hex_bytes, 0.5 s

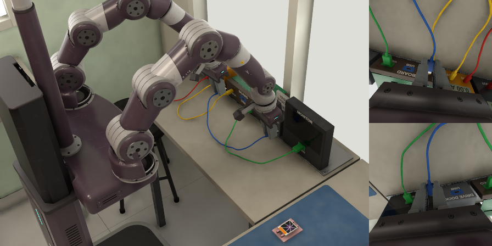R 186 1169 1209, 16 98 8, -50 1 87, 16. L 37 1168 1432, 18 98 6, -60 6 80, 16. Base. Camera 2051, -5 68 74, 100 7 0

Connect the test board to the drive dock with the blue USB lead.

7FC85E7FC7E37F175BFFF7FA8217F48127FD8A2FFF800800800
